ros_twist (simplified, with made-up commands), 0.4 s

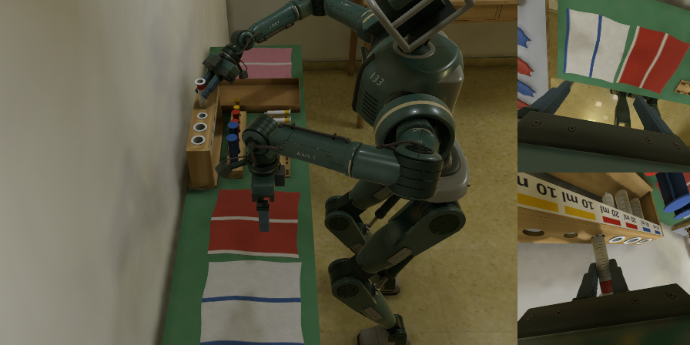R 604 -193 215, 60 63 -50, -72 70 1, 21. L 394 367 301, 0 0 -100, 0 -100 0, 110. Base. Camera 346 1184 1195, 5 -72 -69, -100 -3 -4

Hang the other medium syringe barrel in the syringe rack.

right_twist: {linear: {x: 0.000, y: 0.001, z: -0.024}, angular: {x: 0.00, y: 0.00, z: 0.00}}
right_gripper: {position: 0.016}
left_twist: {linear: {x: 0.000, y: 0.000, z: 0.000}, angular: {x: 0.00, y: 0.00, z: 0.00}}
left_gripper: {position: 0.110}
cmd_vel: {linear: {x: 0.000, y: 0.000}, angular: {z: 0.000}}
